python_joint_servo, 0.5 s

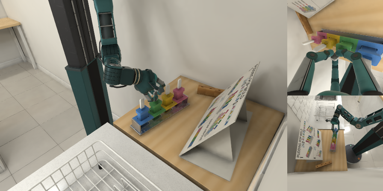R joints 61 27 79 73 -106 121, 412 -249 1062, 25 49 -83, -81 -37 -46, 10, tips 0 -13 151, 10 6 151, -14 8 153. Torso joints 838. Base. Camera 599 -906 1549, -28 76 -59, 95 32 -5
arm.servo_j([1.060, 0.465, 1.387, 1.277, -1.853, 2.105])
arm.gripper.move(0.010)
arm.move_thumb(0.000, -0.013, 0.151)
arm.move_index(0.010, 0.006, 0.151)
arm.move_middle(-0.014, 0.008, 0.153)
torso.move(0.838)
base.move(0.000, 0.000, 0.000)

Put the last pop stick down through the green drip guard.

arm.gripper.move(0.027)
arm.move_thumb(0.000, -0.021, 0.152)
arm.move_index(0.019, 0.011, 0.152)
arm.move_middle(-0.019, 0.011, 0.152)
